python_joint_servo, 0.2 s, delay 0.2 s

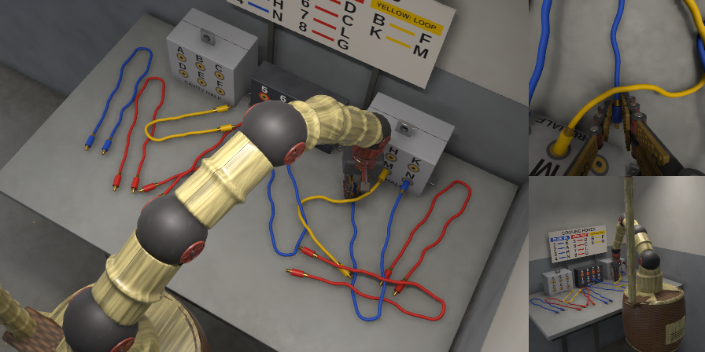R joints 19 50 11 78 0 41 -49, 691 -222 20, 0 0 -100, -50 87 0, 15. Torso joints 257. Base. Camera -112 -385 1450, 44 23 -87, 50 -86 2
arm.servo_j([0.327, 0.871, 0.195, 1.354, 0.007, 0.715, -0.851])
arm.gripper.move(0.015)
torso.move(0.257)
base.move(0.000, 0.000, 0.000)

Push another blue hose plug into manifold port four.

arm.servo_j([0.277, 0.791, 0.207, 1.417, 0.034, 0.701, -0.696])
arm.gripper.move(0.000)
